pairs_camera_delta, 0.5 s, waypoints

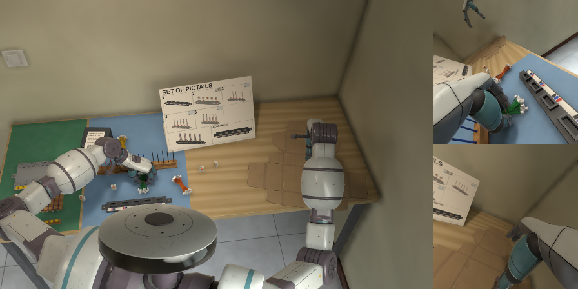R 373 -5 1754, 1 57 82, 20 -81 56, 119, tips 21 -14 152, 30 130 154, 6 130 154. L -320 158 1906, -2 63 77, -99 9 -9, 15, tips 21 -40 153, 30 -74 154, 7 -76 154. Base. Camera 2403, 1 -63 -78

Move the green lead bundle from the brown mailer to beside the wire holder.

R: position x=+118 y=+35 z=+43 rotation rx=-5.6 ry=-2.7 rz=-1.0 thumb thumb_x=+0 thumb_y=+0 thumb_z=+0 index index_x=+0 index_y=+0 index_z=+0 middle middle_x=+0 middle_y=+0 middle_z=+0 | L: position x=+0 y=+1 z=+0 rotation rx=-0.2 ry=-0.1 rz=+0.0 grip=+5 thumb thumb_x=+0 thumb_y=+2 thumb_z=+0 index index_x=+0 index_y=-2 index_z=+0 middle middle_x=+0 middle_y=-2 middle_z=+0 | base forward=+0 left=+0 turn_left=+0.0
